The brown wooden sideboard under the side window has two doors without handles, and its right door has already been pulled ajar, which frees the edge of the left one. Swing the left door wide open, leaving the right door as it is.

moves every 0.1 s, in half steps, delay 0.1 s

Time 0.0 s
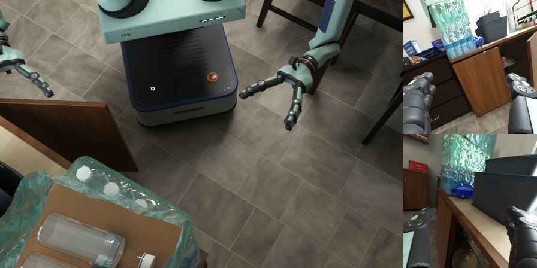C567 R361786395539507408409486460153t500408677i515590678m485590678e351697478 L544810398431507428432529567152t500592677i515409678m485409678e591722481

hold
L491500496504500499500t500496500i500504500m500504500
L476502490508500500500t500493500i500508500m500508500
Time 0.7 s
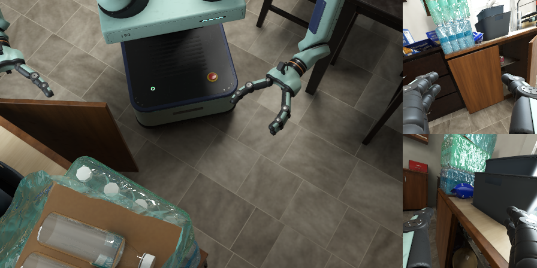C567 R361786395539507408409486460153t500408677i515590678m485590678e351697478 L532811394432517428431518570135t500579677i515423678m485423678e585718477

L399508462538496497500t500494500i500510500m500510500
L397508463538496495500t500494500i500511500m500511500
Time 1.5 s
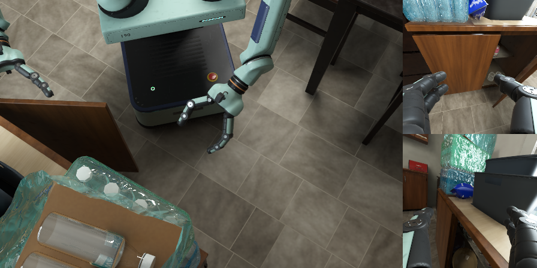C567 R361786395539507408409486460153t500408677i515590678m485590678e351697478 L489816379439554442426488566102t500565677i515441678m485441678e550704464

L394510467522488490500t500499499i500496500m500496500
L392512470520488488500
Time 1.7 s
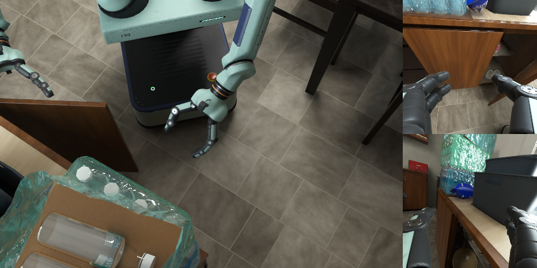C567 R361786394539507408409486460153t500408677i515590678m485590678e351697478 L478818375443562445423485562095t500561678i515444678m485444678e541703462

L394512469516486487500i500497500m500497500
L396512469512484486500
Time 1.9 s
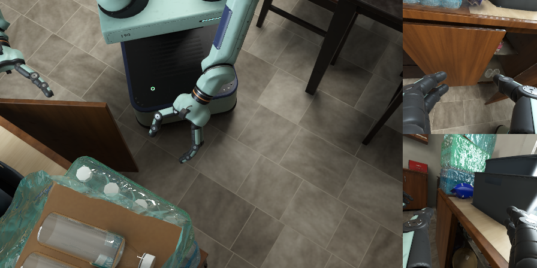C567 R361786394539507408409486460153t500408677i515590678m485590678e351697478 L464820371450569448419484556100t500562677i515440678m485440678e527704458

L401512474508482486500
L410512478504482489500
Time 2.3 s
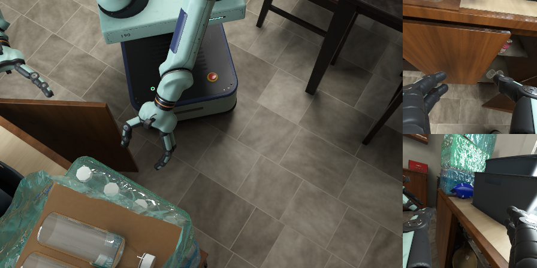C567 R361786395539507408409486460153t500408677i515590678m485590678e351697478 L445823366462575446411488545100t500562677i515439678m485439678e501706458

L423512482496480489500
L424512484494480491500
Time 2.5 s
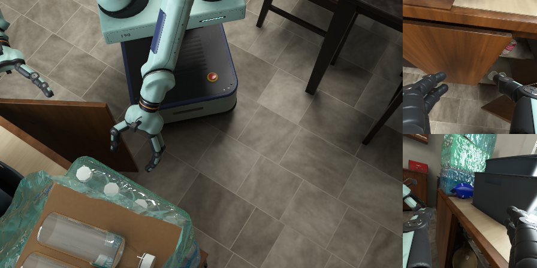C567 R361786394539507408409486460153t500408677i515590678m485590678e351697478 L439824365468576444409491540100t500562677i515439678m485439678e494707459

L419512483494478491500
L415514482492476489500
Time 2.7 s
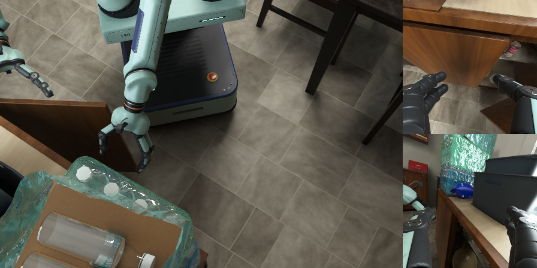C567 R361786395539507408409486460153t500408677i515590678m485590678e351697478 L431825363474576441406494533101t500562677i515439678m485439678e480710462

L426512486492478491500e393556537
L447510490493484493500e429544524
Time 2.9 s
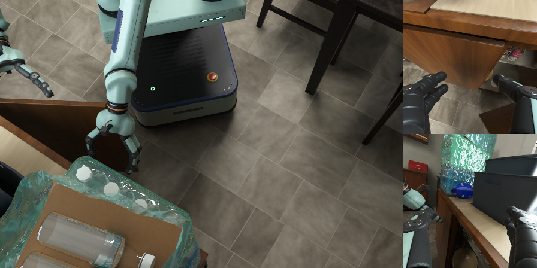C567 R361787395539507408409486460153t500408677i515590678m485590678e351697478 L420827362483576437403498524101t500562677i515439678m485439678e462719468

L476504492493490497500e464524513
Le483510507
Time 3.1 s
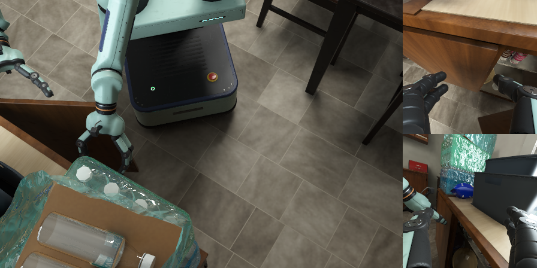C567 R361786395539507408409486460153t500408677i515590678m485590678e351697478 L418828361487575435402500520101t500562677i515439678m485439678e460721468

hold
hold
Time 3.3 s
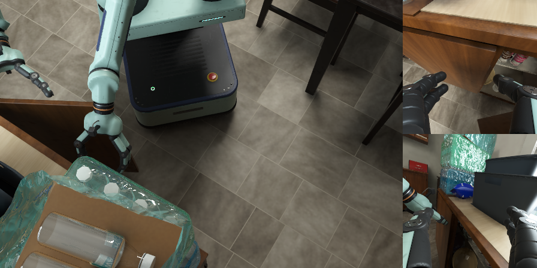C567 R361787395539507408409486460153t500408677i515590678m485590678e351697478 L417828361487574434402500519101t500562677i515439678m485439678e458722469

hold
L493506485
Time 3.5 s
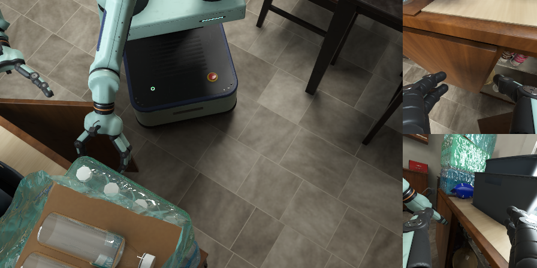C567 R361786394539507408409486460153t500408677i515590678m485590678e351697478 L417828361487574434402500519101t500562677i515439678m485439678e458722469

L486512468
L482514461
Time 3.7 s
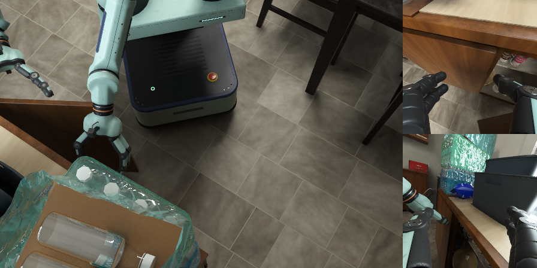C567 R361786395539507408409486460153t500408677i515590678m485590678e351697478 L416828359487574434402500519101t500562677i515439678m485439678e458723468

L481510463
L486508468500502500500
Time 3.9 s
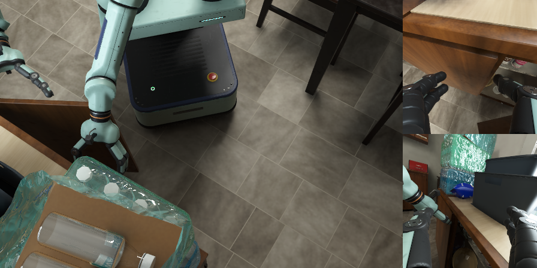C567 R361786394539507408409486460153t500408677i515590678m485590678e351697478 L414830354487574434402500519101t500562677i515439678m485439678e460726464

L495506472
L504502481
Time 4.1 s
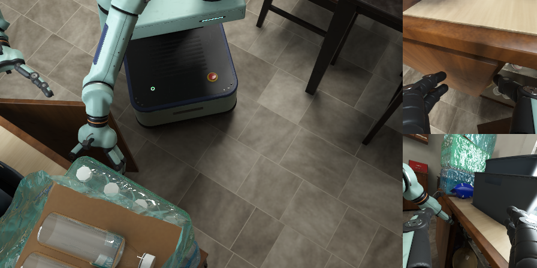C567 R361786395539507408409486460153t500408677i515590678m485590678e351697478 L413831351487574434402501520101t500562677i515439678m485439678e461730461

L512498488
L517498491
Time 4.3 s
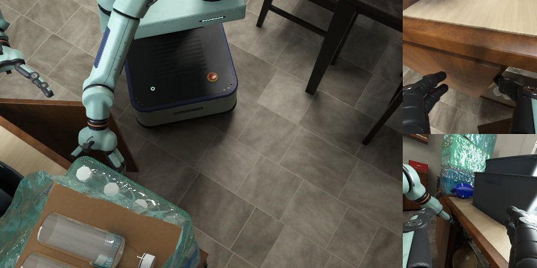C567 R361786395539507408409486460153t500408677i515590678m485590678e351697478 L414831349487574434402501520104t500565676i515439678m485439678e463731458

L519498494t500496500
L519498503498496500500t500493501
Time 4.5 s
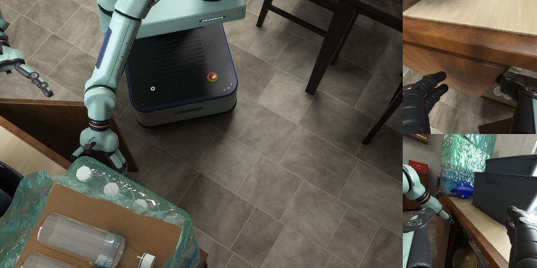C567 R361786395539507408409486460153t500408677i515590678m485590678e351697478 L414831349486574434402501521106t500568676i515439678m485439678e463731458

L521498514498492500500t500490501
L526498530498488500500t500488501
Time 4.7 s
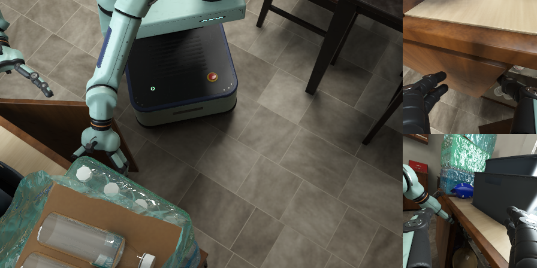C567 R361786395539507408409486460153t500408677i515590678m485590678e351697478 L416831351487574434402500519107t500569676i515439678m485439678e462729460

L532500539498486498500t500488501
L539500543498484498500t500487501
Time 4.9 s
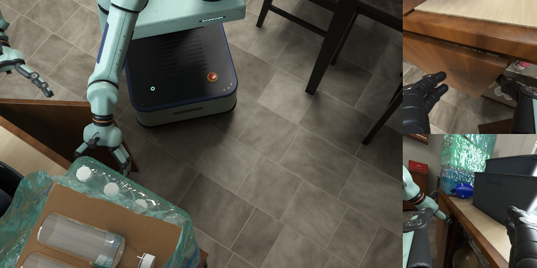C567 R361787394539507408409486460153t500408677i515590678m485590678e351697478 L418831354489573433401500516106t500568676i515439678m485439678e460728462

L539498545496482499500t500486501
L536498538496482499500t500486500
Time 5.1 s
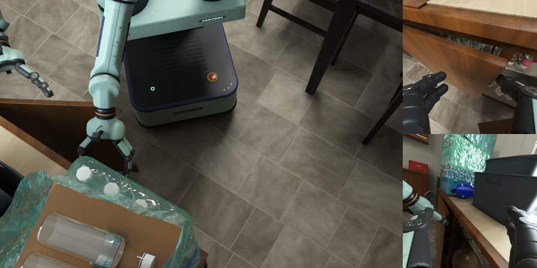C567 R361786394539507408409486460153t500408677i515590678m485590678e351697478 L421831359492573432401500512105t500567676i515439678m485439678e455726468

L532498527497486496500t500485500
L525498512t500486500
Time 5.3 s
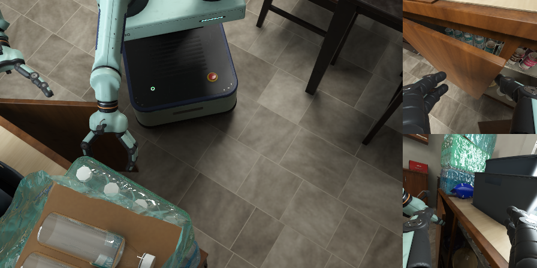C567 R361786395539507408409486460153t500408677i515590678m485590678e351697478 L423831363495572431400501507103t500565676i515439678m485439678e450725475

hold
Lt500486500
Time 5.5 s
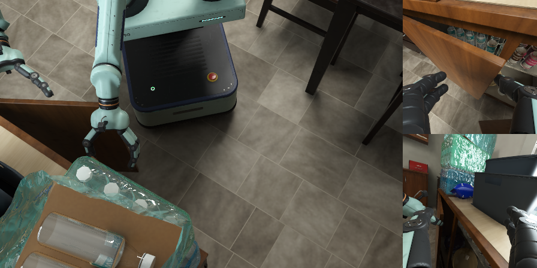C567 R361786395539507408409486460153t500408677i515590678m485590678e351697478 L424831365497572431400501506102t500564676i515439678m485439678e448725478

L515498493500494500500
L515498493t500486501
L507498497
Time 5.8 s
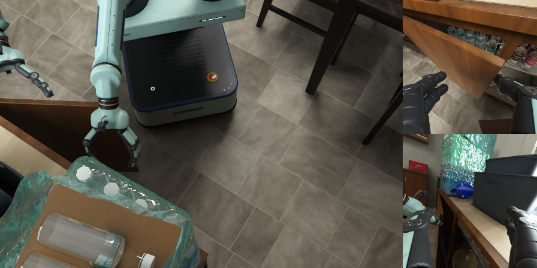C567 R361786395539507408409486460153t500408677i515590678m485590678e351697478 L424831365497572431400501506101t500563676i515439678m485439678e449724478

L495498505498492500500
L482500503498490500500t500494500i500501500m500501500
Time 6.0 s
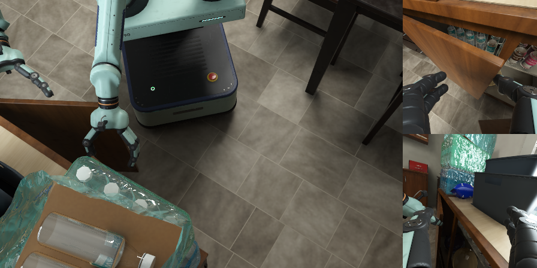C567 R361786394539507408409486460153t500408677i515590678m485590678e351697478 L423831365497572430400501505097t500559677i515439678m485439678e448725479

L471500489500490498500i500504500m500504500
L468500473500490500500t500497500i500506500m500506500e515520462
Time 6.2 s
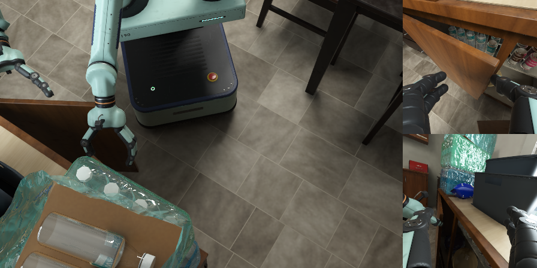C567 R361786394539507408409486460153t500408677i515590678m485590678e351697478 L421831365499572430400501502094t500556677i515440678m485440678e447725479

R500500500 L472500461500490500500t500500501i500503500m500503500e525524450
L488498458498492500500t500497500i500504500m500504500e522526455
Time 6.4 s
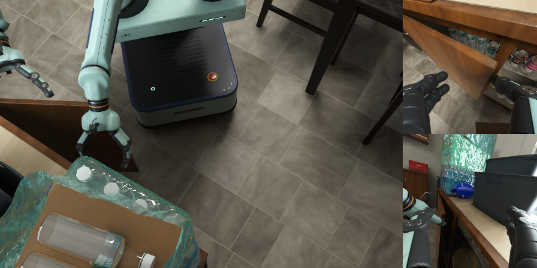C567 R361787394539507408409486460153t500408677i515590678m485590678e352697478 L418831362502572430400502499089t500555677i515443678m485443678e448727475

L513500461498494500500t500503500i500499500m500499500
L537500479498492500500t500499499i500501500m500501500
